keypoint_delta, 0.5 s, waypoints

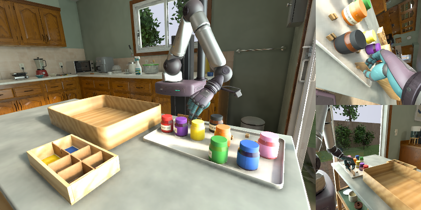R 149 258 672, -40 89 22, -59 -6 -81, 10, tips 15 34 124, 24 60 125, 7 59 125, -10 40 66, -22 39 59. Base. Camera 298, -1 27 96, 100 5 0

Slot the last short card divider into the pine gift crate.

R500503500495499492507500507t500507500i500493500m500492500r500500500l501500500
